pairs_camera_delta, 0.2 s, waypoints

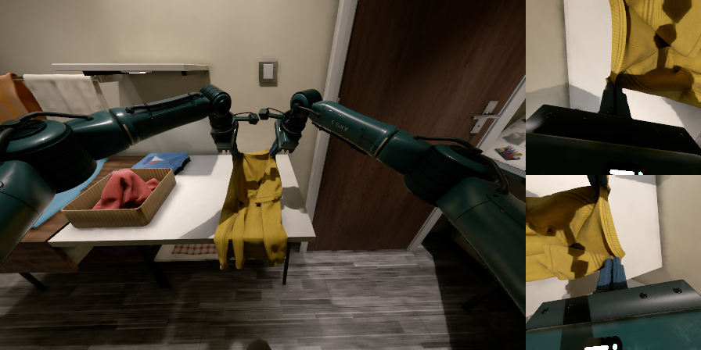R 37 -81 607, -34 46 82, -7 -88 47, 3. L -97 -79 605, 9 48 87, -6 88 -47, 3. Base. Head -1 31. Camera 427, 0 -85 -52

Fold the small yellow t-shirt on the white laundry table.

R: position x=+0 y=+0 z=+0 rotation rx=+0.4 ry=+0.0 rz=+0.0 grip=-2 | L: position x=+0 y=-1 z=+1 rotation rx=-0.1 ry=+0.0 rz=+0.0 grip=-2 | base forward=+1 left=+0 turn_left=+0.0
